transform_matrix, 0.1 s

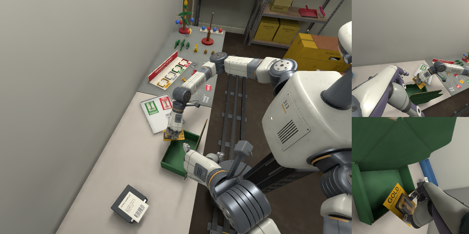R 540 -126 130, 37 4 -93, -9 100 0, 22, tips 15 22 124, 15 72 125, 7 45 62, -10 43 56, -22 42 51. L 443 108 430, -30 -66 -69, -94 32 10, 72, tips 15 12 123, 15 -106 124, 6 -43 74, -10 -40 66, -22 -39 60. Base. Camera 538 325 909, -2 -59 -81, -100 1 2
right matrix: -0.925 -0.094 0.369 0.540 -0.087 0.996 0.035 -0.126 -0.371 0.001 -0.929 0.130; gripper: 0.022; thumb: 0.015 0.022 0.124; index: 0.015 0.072 0.125; middle: 0.007 0.045 0.062; ring: -0.010 0.043 0.056; little: -0.022 0.042 0.051
left matrix: -0.161 -0.941 -0.297 0.443 -0.678 0.325 -0.659 0.108 0.717 0.095 -0.691 0.430; gripper: 0.072; thumb: 0.015 0.012 0.123; index: 0.015 -0.106 0.124; middle: 0.006 -0.043 0.074; ring: -0.010 -0.040 0.066; little: -0.022 -0.039 0.060
base: 0.000 0.000 0.000

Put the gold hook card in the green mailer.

right matrix: -0.893 -0.274 0.356 0.523 -0.254 0.962 0.102 -0.100 -0.371 0.001 -0.929 0.128; gripper: 0.006; thumb: 0.016 0.033 0.122; index: 0.016 0.061 0.123; middle: 0.007 0.045 0.063; ring: -0.011 0.043 0.055; little: -0.021 0.041 0.051
left matrix: -0.161 -0.941 -0.297 0.443 -0.678 0.324 -0.659 0.109 0.717 0.095 -0.691 0.430; gripper: 0.071; index: 0.016 -0.106 0.124; little: -0.021 -0.039 0.060
